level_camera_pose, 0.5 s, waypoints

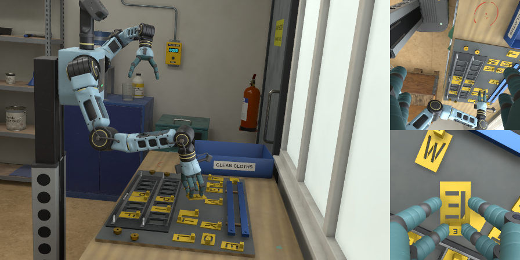R 38 569 1393, 23 97 9, 38 -1 -93, 30, tips 19 -23 131, 19 23 131, -19 14 129, -19 -13 129. L -233 208 1932, 3 94 -34, 99 1 10, 112, tips 19 66 131, 19 -66 131, -19 -66 131, -19 66 131. Base. Camera 652, 2 23 97, 100 -7 0
R509642598523597509538499407030t500500500i500500500m500500500r500500500 L442552733503594466599501510112t500500500i500500500m500500500r500500500 B500500500

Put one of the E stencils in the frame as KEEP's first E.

R492642615504597525598500482030t500501500i500501500m500488495r500512495
